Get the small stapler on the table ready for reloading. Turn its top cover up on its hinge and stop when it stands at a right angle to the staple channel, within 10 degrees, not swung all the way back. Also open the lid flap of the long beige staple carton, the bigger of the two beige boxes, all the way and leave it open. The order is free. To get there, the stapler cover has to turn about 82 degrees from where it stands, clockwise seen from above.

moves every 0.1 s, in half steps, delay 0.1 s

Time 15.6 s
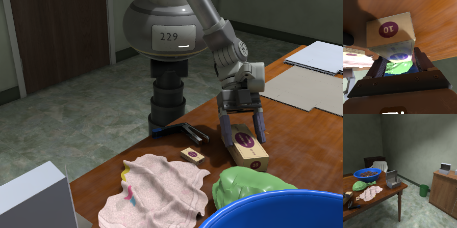C529 R548628445513572432598500519072e494516501

R500500500500500500492
hold
hold
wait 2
R500500502500500500492
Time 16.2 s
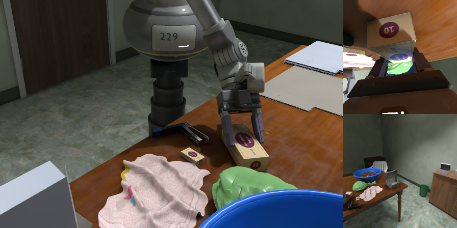C529 R548628444513572432598500519064e494516501

hold
R500500500500500500492
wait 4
R504496501497500514500
R508490501494500529500
R512486502492500541500
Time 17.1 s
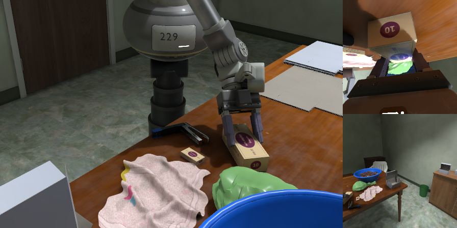C529 R548628445513572432598501519060e495516501

R516484503491500547500
R516484503491500547500e602490509
R516486503491500547500e595498512
R516486503491500547500e591508513
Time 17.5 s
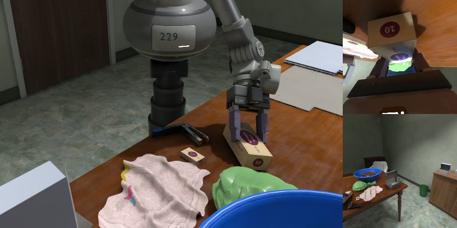C529 R550626445496570428595525519060e511513502

R516488503489500547500e591518515
R518490503489500547500
R520492504489500547500
R518494503489500547500
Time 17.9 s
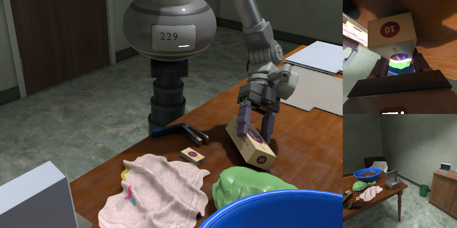C529 R553625445478563425585550517060e526515504

R519494506491500547500
R517498505491500547500
R520500504491500547500
R518504503489500547500
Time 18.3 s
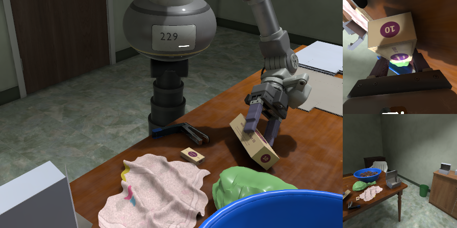C529 R555624446463551422569571514060e538521508

R517506505490500545500
R515508505492500531500
R513510505
R513512505500500500500
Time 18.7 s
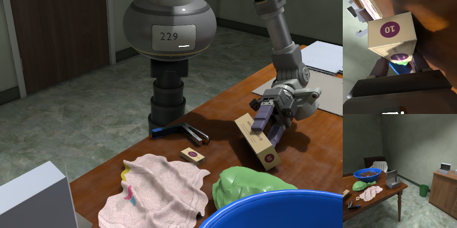C529 R558625446452535420549587509060e548531513

R513514505502500488500
R515512505504500478500
R515510505506500469500
R517510505509500463500
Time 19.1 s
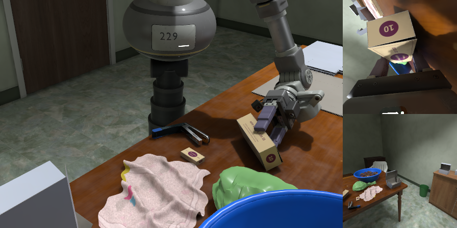C529 R559625447452535420548587509060e549532513

R517510505509500461500e463464479
R513510505508500469500
hold
hold
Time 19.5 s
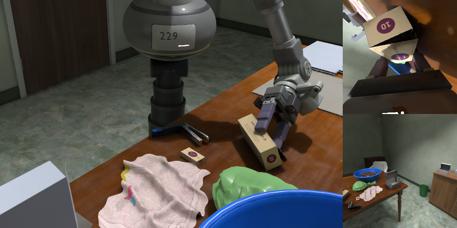C529 R561625447458544421562578511063e545527511

hold
hold
R506514503503500493510
R506514503503500493508
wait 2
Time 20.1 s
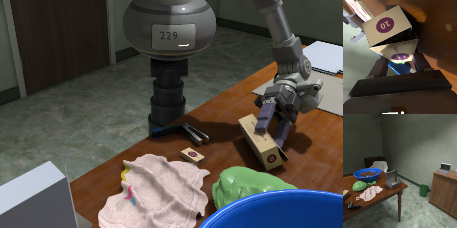C529 R562625447459545421563577511063e545526511

hold
R502510500
R498508500
R490504498504498491500
